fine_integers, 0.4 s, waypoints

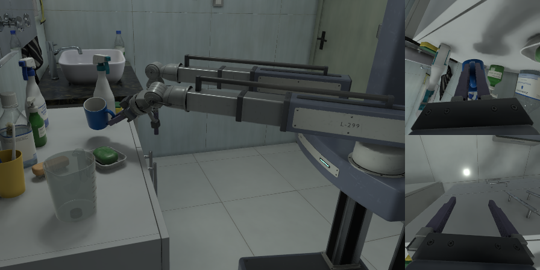R 636 -414 823, 0 0 -100, 0 100 0, 80. L 779 -219 932, 64 -54 -54, 40 84 -36, 13. Camera 612 869 1350, -12 -91 -40, -99 12 3
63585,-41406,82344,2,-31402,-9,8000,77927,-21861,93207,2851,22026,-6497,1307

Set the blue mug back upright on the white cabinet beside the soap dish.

63572,-41412,82339,1,-31410,-2,8000,78160,-22348,90341,4980,22771,-3817,24
